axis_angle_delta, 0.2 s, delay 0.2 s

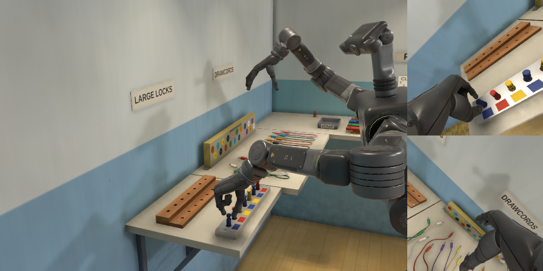R 480 -293 325, 0 0 -100, 100 0 0, 96, tips 15 -12 123, 21 106 124, 4 106 125, -13 107 122, -28 104 102. L 492 324 62, 4 -1 -100, -99 14 -4, 7, tips 15 -32 124, 16 -63 125, 7 -45 64, -10 -42 58, -22 -41 52. Base. Camera 266 1295 583, 28 -92 -28, -96 -28 -4

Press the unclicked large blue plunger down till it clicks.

right position: 0.0 0.0 0.0; rotation: 0.99 -0.07 -0.10 0.1; thumb: 0.0 0.0 0.0
left position: -0.2 0.3 0.9; rotation: 0.22 0.85 -0.49 2.6; gripper: 0.8; thumb: 0.0 0.0 0.0; index: 0.0 0.1 0.0; middle: -0.1 0.0 0.6; ring: 0.0 0.2 0.6; little: 0.1 0.1 0.4
base: 0.0 0.0 0.0
